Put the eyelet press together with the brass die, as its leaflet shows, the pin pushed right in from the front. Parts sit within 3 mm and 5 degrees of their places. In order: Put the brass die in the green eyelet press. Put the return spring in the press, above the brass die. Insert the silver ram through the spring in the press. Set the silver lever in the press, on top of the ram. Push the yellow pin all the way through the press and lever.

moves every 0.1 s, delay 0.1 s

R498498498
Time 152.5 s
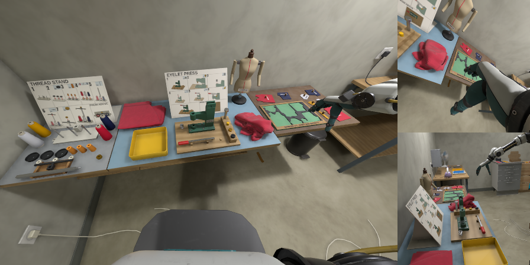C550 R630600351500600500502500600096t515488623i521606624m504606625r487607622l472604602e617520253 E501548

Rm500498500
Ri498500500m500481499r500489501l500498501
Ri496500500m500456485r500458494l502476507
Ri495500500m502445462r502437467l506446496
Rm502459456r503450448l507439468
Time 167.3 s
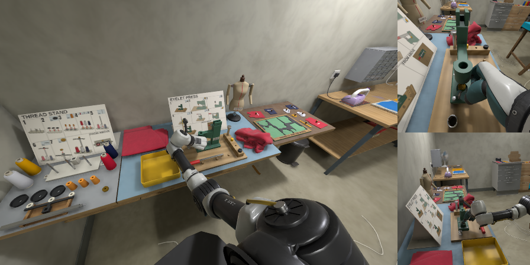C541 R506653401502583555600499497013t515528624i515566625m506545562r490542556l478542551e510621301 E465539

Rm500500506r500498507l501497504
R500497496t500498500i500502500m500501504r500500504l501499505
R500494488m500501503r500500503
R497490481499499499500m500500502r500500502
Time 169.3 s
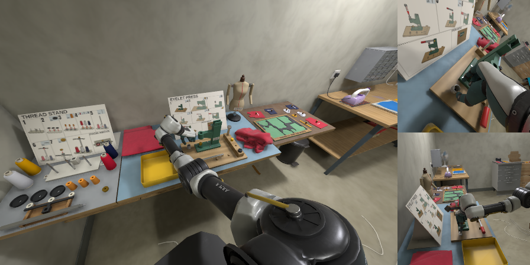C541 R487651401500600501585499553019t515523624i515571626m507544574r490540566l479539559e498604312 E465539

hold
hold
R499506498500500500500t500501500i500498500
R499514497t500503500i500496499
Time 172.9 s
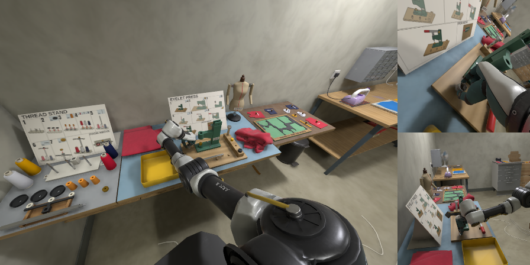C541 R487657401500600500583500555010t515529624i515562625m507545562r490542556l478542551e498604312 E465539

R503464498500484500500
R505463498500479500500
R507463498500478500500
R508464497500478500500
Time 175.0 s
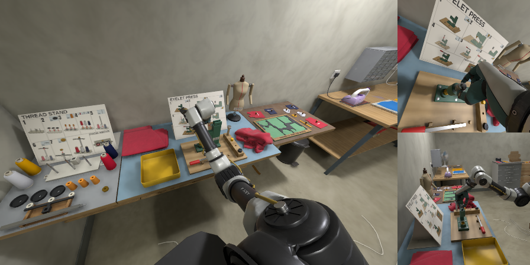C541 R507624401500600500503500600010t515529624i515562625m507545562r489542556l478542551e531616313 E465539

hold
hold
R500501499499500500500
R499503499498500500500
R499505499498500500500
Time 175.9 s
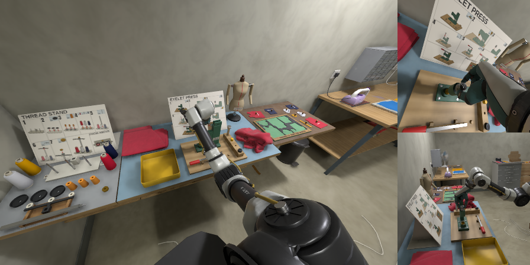C541 R506626401500600497503503600010t515529624i515562625m507545562r489542556l478542551e530616313 E465539

hold
hold
Rt500507498i501494498
Rt499500500i500499500
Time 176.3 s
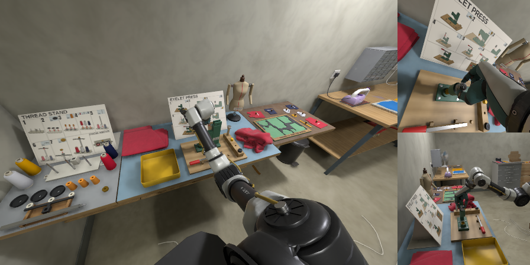C541 R506626401500600497503503600010t515529624i515562625m507545562r489542556l478542551e531616313 E465539

Rt500498500i500502500
Rt500497500i500503500
hold
hold
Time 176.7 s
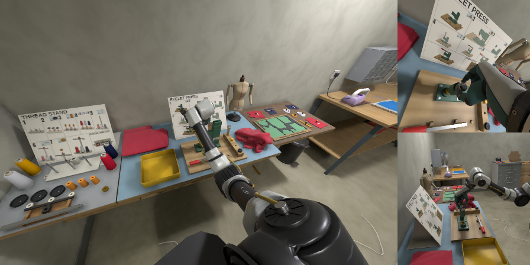C541 R506626401500600496503504600014t515526624i515565625m507545562r489542556l478542551e531616313 E465539

R500492499t500497500i500505500m500499505r500498503l500499501
R500483499t500497500i500505500m500498507r500498506l501498505
R504471501500499501500m500498508l500498504
R512464505500498500500i500502500m499500506l501498504
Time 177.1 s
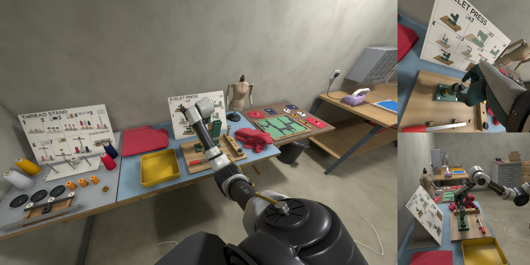C541 R506623401500600497503503600019t515523624i515570625m507543568r490540560l478540554e530615314 E465539

R524462512500497500500t500499500m499501505r500500502l501499504
R535466517501496500500r501500502l501500504
R544471521501495500500r500500502
R548477523501495500500r500500502
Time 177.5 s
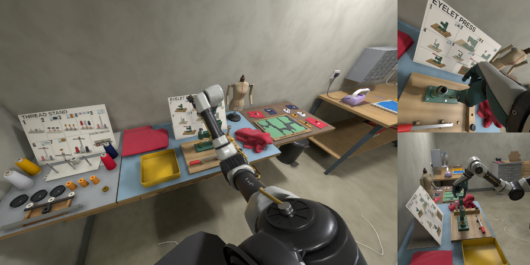C541 R516611407499600497499503600021t515522624i515572625m506544574r490540563l479539558e536608320 E465539

R549484524501495500500r500500502
R550492524502495500500r500500502
R549504523502495500500
R548515522502495500500
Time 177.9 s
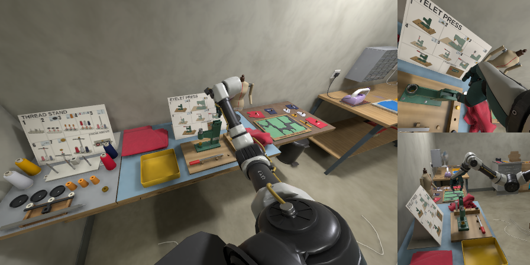C541 R534606416500600498492502600021t515522624i515572625m506544574r490540566l479539559e550599325 E465539

R543527519501495500500
R537537516501496500500
R528541511501496500500
R520539507502496500500
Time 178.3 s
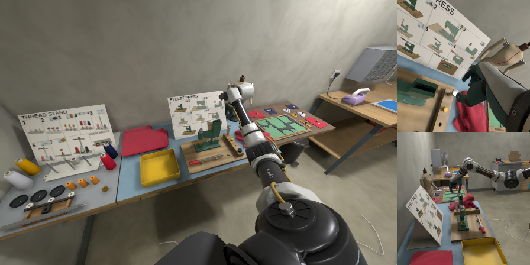C541 R550617423499600498486501599021t515522624i515572625m506544574r490540566l479539559e559595324 E465539

R512530503
R507521501
R503511499501499500500
hold
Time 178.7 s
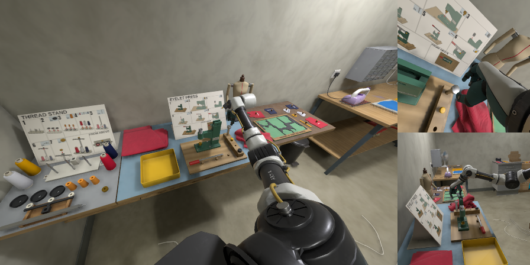C541 R555629425500600500483500599021t515522624i515572625m506544574r490540566l479539559e561596323 E465539

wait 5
R499498498
hold
hold
R499497498
hold
hold
R500506497i500501500
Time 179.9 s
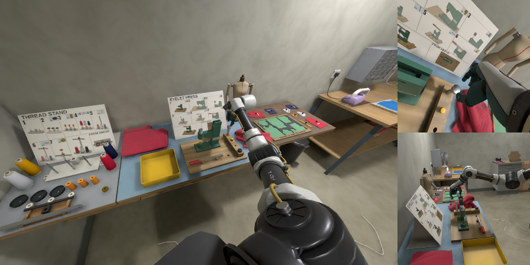C541 R555629425500600500482500598021t515522624i515572625m506544574r490540566l479539559e561597322 E465539

R500513497t501505500i500496500m500500499r500500499
R500519497t501500500i500501500m500500501r500501500
R499518498500500499500t501506499i501494499m500500499r500500499
R499513498t500498500i500501500m500500501r500500501
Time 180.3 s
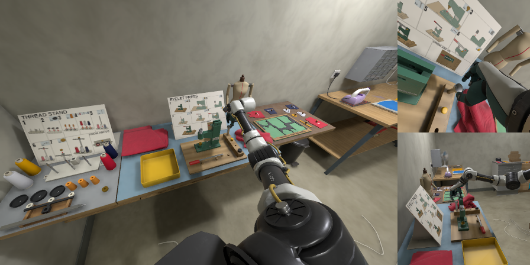C541 R555634425500600500482500598018t515525624i515571625m506544573r490540566l479539559e561598321 E465539

R499506499
hold
R500498498
hold
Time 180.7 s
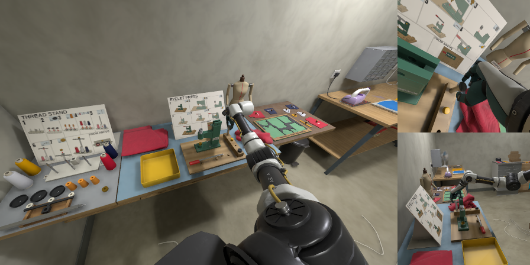C541 R555638425500600500482500598019t515523624i516571625m506544574r490540566l479539559e560599321 E465539

Rt500503500i499496500
hold
Rt500503500
Rt500503500i500496500
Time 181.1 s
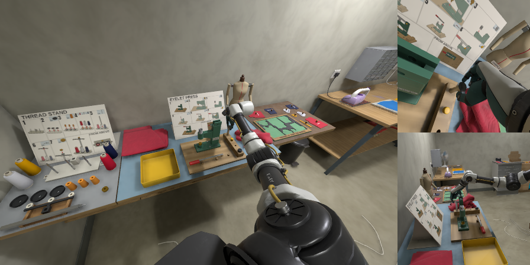C541 R555638425500600500482500598016t515525624i515569625m506543574r490540566l479539559e560599321 E465539

Ri500496500
Rt499503500i500495500
Rt500502500r500500499
Rt501509498i502490497m500500497r500500497l500500498
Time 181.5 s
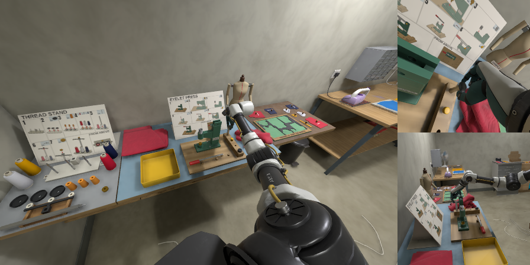C541 R555638425500600500482500598014t515527624i515566626m506543574r490540566l479539559e560599321 E465539

Rt502517495i503484494
Rt502518495i503484495m500500497r500500497l501500497
Rt502519495i502484495m500500497r500500497
Rm500500497r500500497l501501498
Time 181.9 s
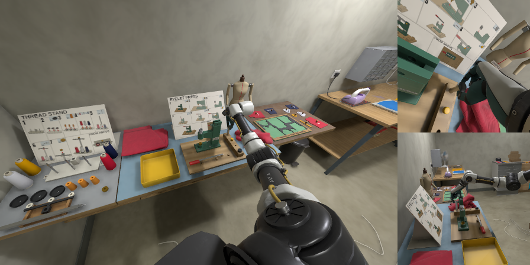C541 R555638425500600500482500598012t515528624i516564625m506544571r490540563l479539557e560599321 E465539

Ri502483495m500500497r500500497l500500498
Rm500500497r500500497l500500498
hold
R500496498t502517495m500500497r500501497l500501498
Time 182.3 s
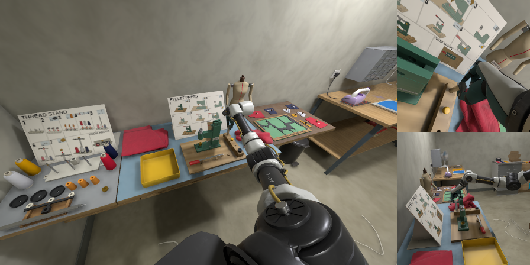C541 R555638425500600500482500598011t515529624i516565625m506544568r490540560l479540554e560599321 E465539

R500486498
R499475498m500500497l500501498
R496462498
R491456495m500501498r500501499l500501499
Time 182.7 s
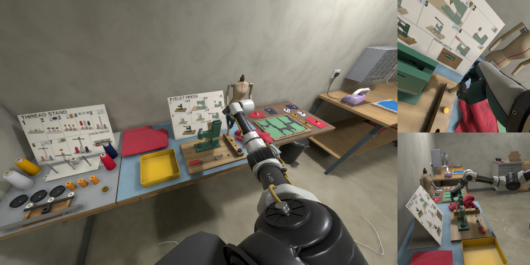C541 R555635425500600500482500598011t515529624i516565625m506544564r490541557l479541552e561598321 E465539

R479453491
R466454486
R455456483i502482494r499502499
R451458481
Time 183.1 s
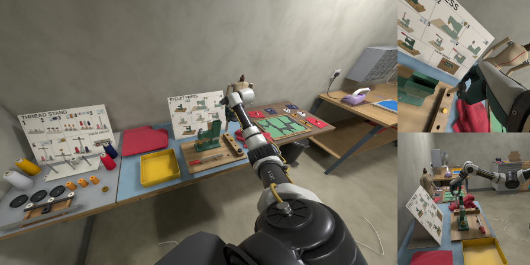C541 R548619423500600500482500598012t515529624i516565625m506545563r490542556l478542551e560596323 E465539

R450460480
R450462479
R449463477
R449466475
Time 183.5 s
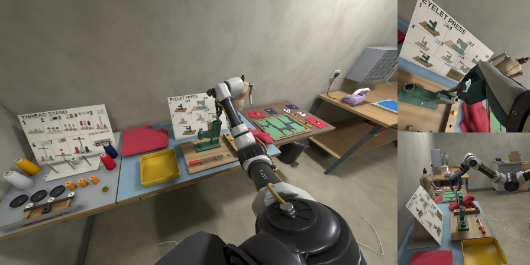C541 R530605416501600500482500598012t516528624i515565625m506545563r490543556l478542551e549598325 E465539

R450472472
R453479470
R466491472
R481501477
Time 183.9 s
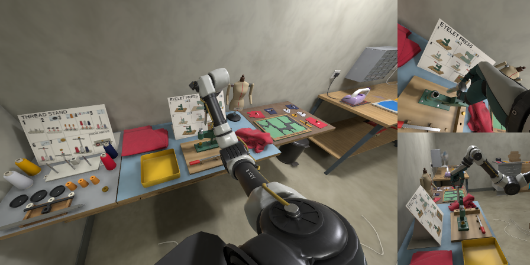C541 R511595407500600501482500598012t516528624i515565625m506545563r490543556l478542551e533599326 E465539

R494505485
hold
hold
hold
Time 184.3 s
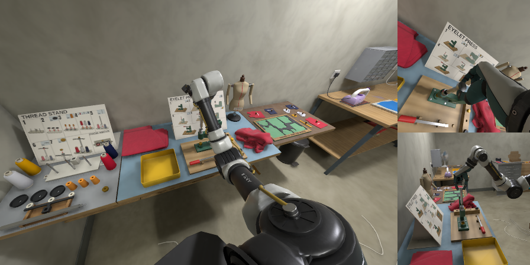C541 R507596401500600500482500598012t516528624i515565625m506545563r490543556l478542551e530603324 E465539

hold
hold
R499500498500500501500
R499504498500500502500
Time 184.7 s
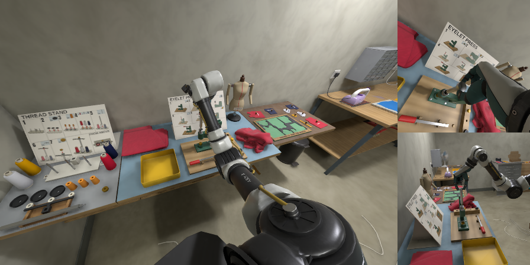C541 R507596401500600500482500598012t516528624i515565625m506545563r490543556l478542551e530603324 E465539

R499509498
R500512499
R500514499
R500515498
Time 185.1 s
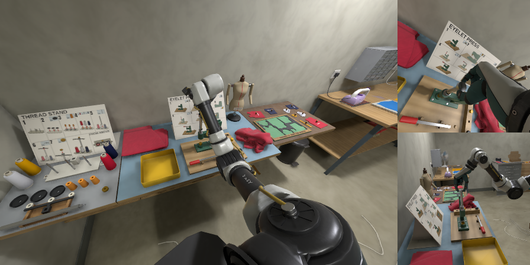C541 R506599401499600500482500598012t516528624i515565625m506545563r490543556l478542551e532605322 E465539

R499516498
R500516498
R500520499
R500524498
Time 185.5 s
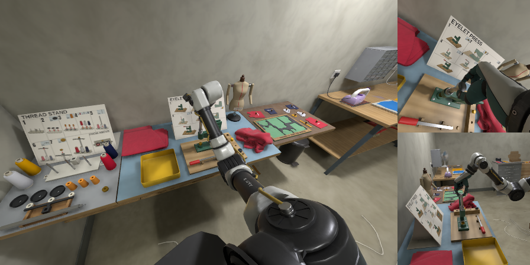C541 R506606401499600500482500598012t516528624i515565625m506545563r490543556l478542551e534608320 E465539

R499528498
R499528498
R499525499
R500519499
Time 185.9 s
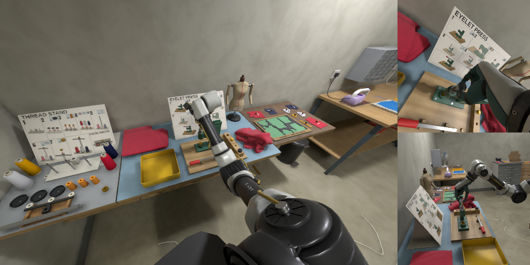C541 R506616401499600500482500598012t516528624i515565625m506545563r490543556l478542551e536613316 E465539

R499510498
hold
R499498498
hold
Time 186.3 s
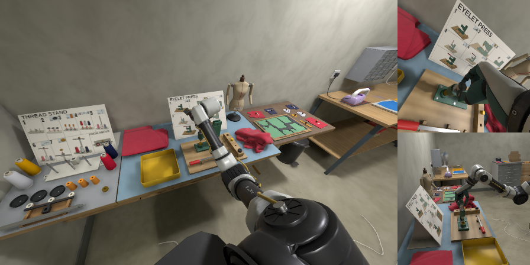C541 R506622401499600500482500598012t516528624i515565625m506545563r490543556l478542551e537615314 E465539

hold
Rt500509498i501491498
Rt501500500i500499500
Rt500498500i500502500
Rt500496500i500504500
Rt500496500i500504500
Rm500500501
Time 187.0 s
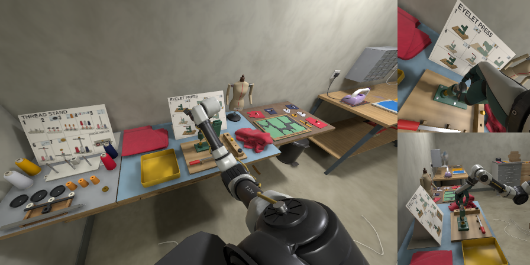C541 R506622401499600500482500598018t515524624i515569626m506545563r490543556l478542551e537615314 E465539

Rm500499505r500499502l500500503
Rm500498507r500498506l500499504
R500493499t500506500i501493500m500499510r500497510l501497508
R500483498t500505500
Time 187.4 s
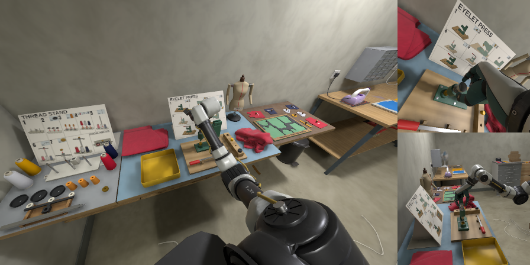C541 R506622401499600500482500598019t515523624i515571626m506543568r490541560l478541554e537615314 E465539

R504476489t500505500l501499504
R510477473501499500500i500495498
R517490458t500510498i501489497m500500498r500501498l500501498
R520506451501498500500t500501500i500501500m500500501r500501500l501500500
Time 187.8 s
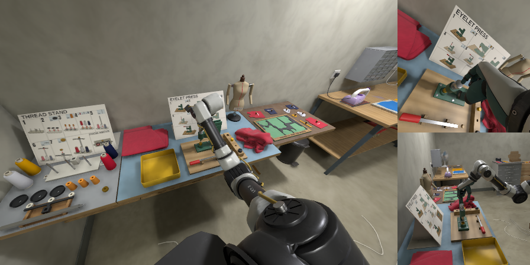C541 R508615395499600501482499598009t515529624i516562625m506543574r490540566l479539560e540614314 E465539

R519523452501498500500m500500501l500500501
R515536459501497500500i499506501r500500501l500500501
R511546468501498500500
R507552477501498500500
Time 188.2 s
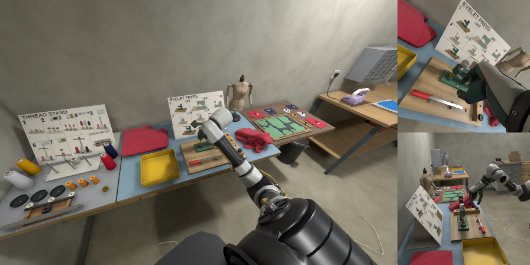C541 R515627378499600503479497598009t515530624i515564625m506543574r490541566l478539560e565620299 E465539

R504552485501498500500
R502548491501498500500
R501538495501498500500
R500525498
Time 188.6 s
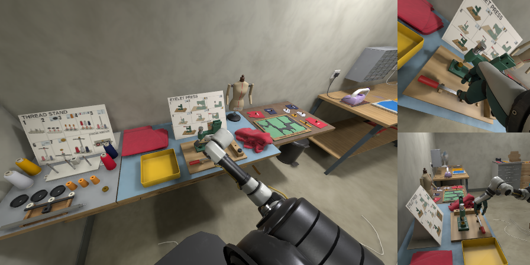C541 R517644374499600504477496597009t515530624i515564625m506543574r490541566l478539560e568624289 E465539

R499513499
hold
R499501499
R499499499
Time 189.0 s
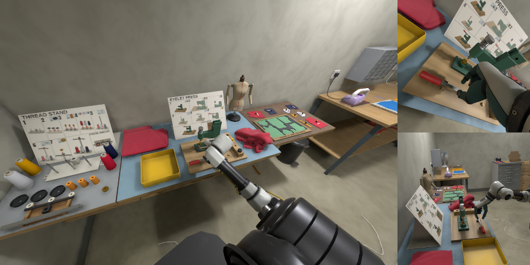C541 R517649374499600504476495597009t515530624i515564625m506543574r490541566l478539560e568626286 E465539

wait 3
R499499500
R499499501
hold
hold
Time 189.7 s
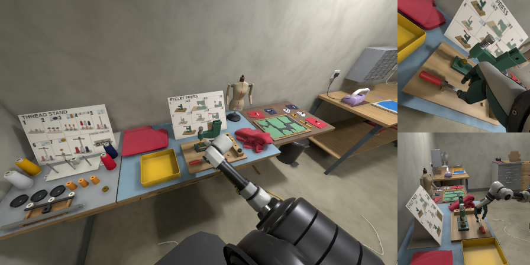C541 R517649374499600504476495597009t515530624i515564625m506543574r490541566l478539560e567626286 E465539

hold
R499507499501500500500t500501500i500501500
R500515499t500505499i500497499m500500499
R500522499t500501500i500499500m499500500
R500520499t500504499i500497500m500500499
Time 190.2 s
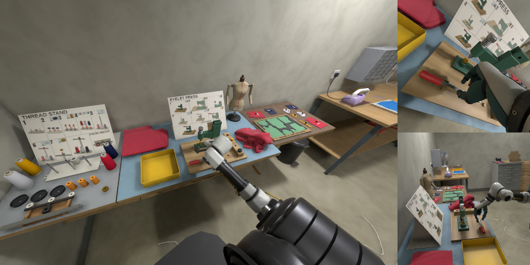C541 R516652374499600505476495597008t515531624i515563625m506543574r490541566l478539560e567627284 E465539

R499514499t500508497i501493498m500500497r500500497l501500497
R499507499t500499500i500502500m500500501r500499500l501500500
R499501500t500496501i500503501m500500501r500500501
Ri499504501
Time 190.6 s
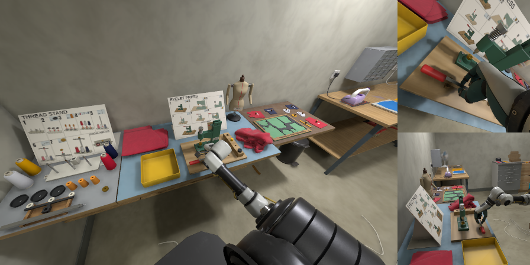C541 R517658374499600505476495597001t515536623i516559624m506543573r490540564l479539558e565629282 E465539

Rt500504499i500496499m500500499r500500499l500500499
Rt501508498i501492498m500500497r500500497l500500497
Rt500504501i500498501m500500501r500500501l500500501
Rt499496501i499503501r500500502l500500502
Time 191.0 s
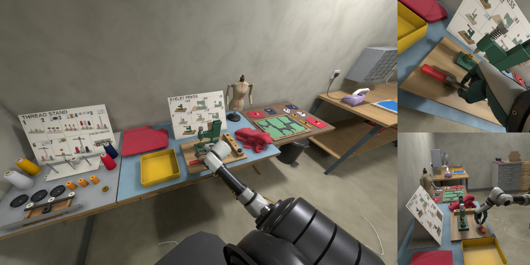C541 R517658375499600505476495597001t515535623i516559624m506543573r490540565l479539558e565629282 E465539

Rt500501500i500500499m500500501r500500501l500500501
Rt501510497i502491497m500500497r500500497l500500498
Rt501515495i502487496l501500497
Rt501513496m500500497r500500497
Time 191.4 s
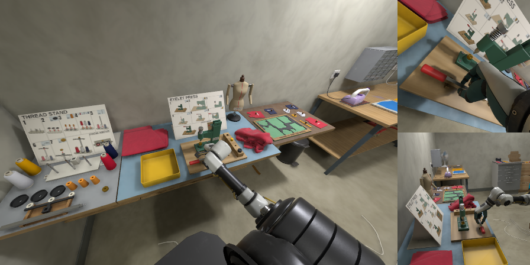C541 R517658375499600505476495597000t515536624i516558624m506543573r490540565l478539559e565629282 E465539

Rm500500497r500500497l501501497
Rm500500497
Rm500500497r500500497l500500498
Rm500500497r500501497l500500498
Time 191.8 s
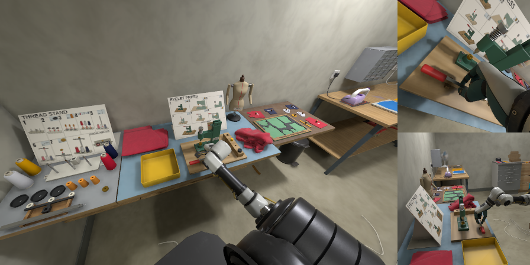C541 R517658375499600505476495597000t515537624i516557624m507544569r490540561l479540555e565629282 E465539

hold
Rm500500497r500501497l500501498
hold
R500494499m500500497r500501498l500501498
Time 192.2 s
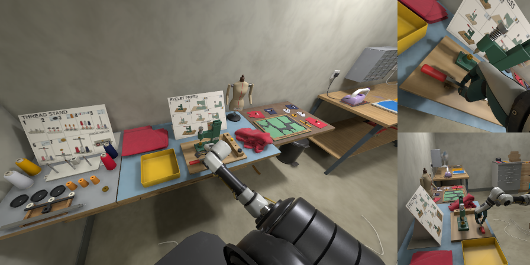C541 R517658375499600505476495597000t515537624i516557624m507544566r490541558l478541553e565629282 E465539

R500485499
R499471500501500501500
R499458500504500501500i502489496m500501499r499502499
R499449501505500502500
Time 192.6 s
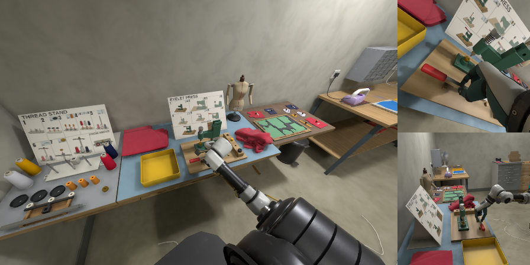C541 R517652374498600506476494597000t515537624i516557624m507544563r490542556l478541551e567628283 E465539

R499444502506500502500
R498441505507500502500
R497440508507500502500
R495441512507500502500
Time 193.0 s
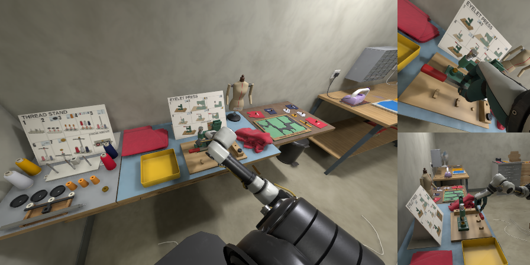C541 R516632376496599514476485596000t515537624i516557624m507545563r490543556l478541551e574621290 E465539

R494443517507500502500
R491448524507500503500
R489455533507500503500
R486470539506500502500
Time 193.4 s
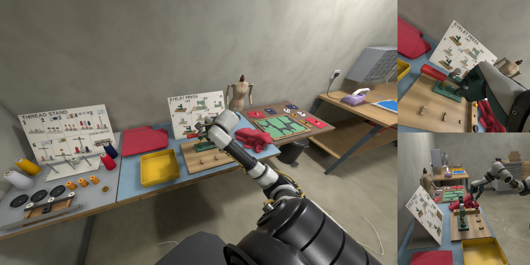C541 R514612384492597523477476594000t515537624i516557624m507545563r490543556l478541551e574614300 E465539

R485486542506500502500
R486500535505500501500
R491505525505500501500
R495504513
